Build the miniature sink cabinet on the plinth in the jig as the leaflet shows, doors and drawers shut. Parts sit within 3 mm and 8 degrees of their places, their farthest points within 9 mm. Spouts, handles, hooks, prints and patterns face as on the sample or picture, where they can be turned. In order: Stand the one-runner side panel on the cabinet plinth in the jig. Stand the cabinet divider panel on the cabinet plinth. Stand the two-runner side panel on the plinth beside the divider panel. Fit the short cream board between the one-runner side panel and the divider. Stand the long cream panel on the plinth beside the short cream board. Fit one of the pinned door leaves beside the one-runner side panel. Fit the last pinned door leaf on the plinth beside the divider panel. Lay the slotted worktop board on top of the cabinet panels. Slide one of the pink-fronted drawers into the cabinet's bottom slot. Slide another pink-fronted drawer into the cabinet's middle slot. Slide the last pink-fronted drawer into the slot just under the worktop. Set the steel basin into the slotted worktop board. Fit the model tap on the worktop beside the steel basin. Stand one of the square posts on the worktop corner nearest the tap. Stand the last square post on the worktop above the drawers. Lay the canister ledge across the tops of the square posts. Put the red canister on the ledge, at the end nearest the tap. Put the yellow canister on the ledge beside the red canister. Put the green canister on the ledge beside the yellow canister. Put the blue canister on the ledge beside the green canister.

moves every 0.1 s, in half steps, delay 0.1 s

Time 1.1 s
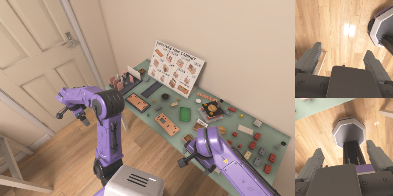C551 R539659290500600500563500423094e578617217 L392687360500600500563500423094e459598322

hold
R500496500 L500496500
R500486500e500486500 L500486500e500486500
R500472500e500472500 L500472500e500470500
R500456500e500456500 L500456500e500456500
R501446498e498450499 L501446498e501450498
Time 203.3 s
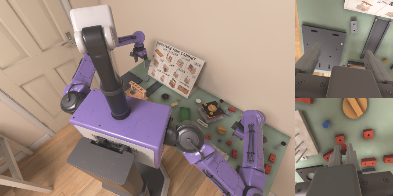C551 R609703335501600500569500572014e577656258 L475677475500600501573500431094e422607412

R394472563e545462531
R394472563e553456543
R395470565e560450557
R395470565
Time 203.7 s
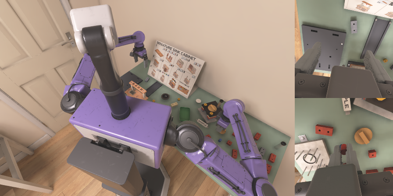C551 R590698346501600499569500572014e585649263 L475677475500600501573500431094e422607412

R395470565
R395470565
R395470565
R396470563
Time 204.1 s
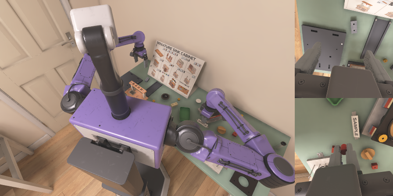C551 R571692358501600499569500572014e597634280 L475677475500600501573500431094e422607412

R396472563
R395470565
R392470566
R392470566e452420634
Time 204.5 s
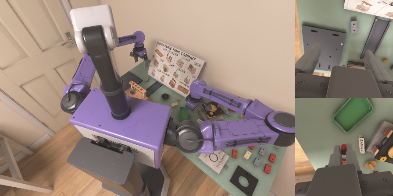C551 R552687370501600499569500572014e600609306 L475677475500600501573500431094e422607412

R392470566e444440622
R393470564e438452612
R393470564e428458604
R392470566e422464597
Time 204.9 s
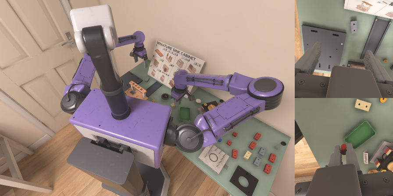C551 R532681382501600499569500572014e590596330 L475678475500600501573500431094e422607412

R392470566e418472588
R391470568e414478582
R394470567e413484573
R394468567e409490567
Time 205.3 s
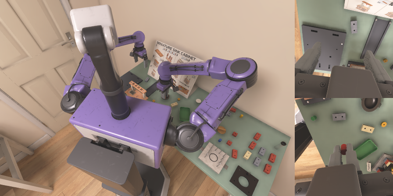C551 R513676394501600499569500572014e575590348 L475677475500600501573500431094e422607412

R394468567e408496560
R392470566e404500554
R392470566504500502500e402506549
R394470567e400510544
